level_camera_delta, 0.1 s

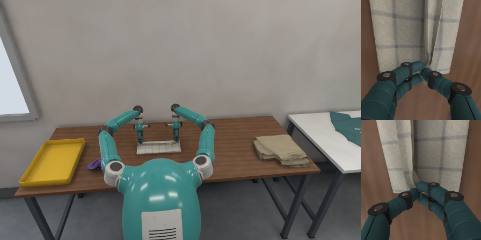R -29 1024 1404, 2 95 -31, -9 31 94, 0, tips 0 -10 145, 12 2 147, -12 1 146. L -290 1022 1375, 4 95 -31, 10 -31 -95, 0, tips 0 8 145, 12 -4 148, -12 -4 147. Base. Camera 1877, 0 52 85, 100 0 0

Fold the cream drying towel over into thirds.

R499516509496500499500t500525485i500479488m500482490 L499516509496500500500t500473485i500523487m500522488
